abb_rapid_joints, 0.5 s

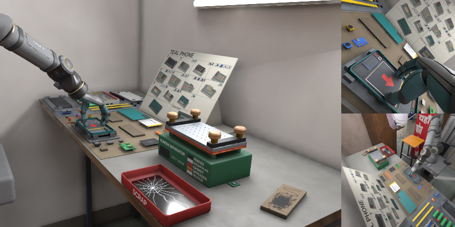R joints -87 -26 -74 133 -67 31 59, 441 34 31, 0 0 -100, 100 -1 0, 46, tips 12 10 104, 17 68 105, 3 68 105. Torso joints 397. Base. Camera 98 -946 353, 53 80 -26, 84 -54 4
MoveAbsJ [-86.8,-26.0,-74.1,132.7,-66.9,31.3,58.8], vmax, fine, tool0;
g_MoveTo 45.7;
Set_thumb [12.2,10.0,104.4];
Set_index [17.4,68.4,105.4];
Set_middle [3.4,68.1,105.1];
Set_torso [397.2];
Set_base [0.0,0.0,0.0];

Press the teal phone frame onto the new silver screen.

MoveAbsJ [-89.4,-24.5,-78.2,133.6,-68.8,28.5,61.1], vmax, fine, tool0;
Set_thumb [12.7,9.9,104.6];
Set_index [17.6,68.3,105.4];
Set_middle [3.4,68.3,105.2];
Set_torso [396.2];
Set_base [0.0,-0.1,0.0];
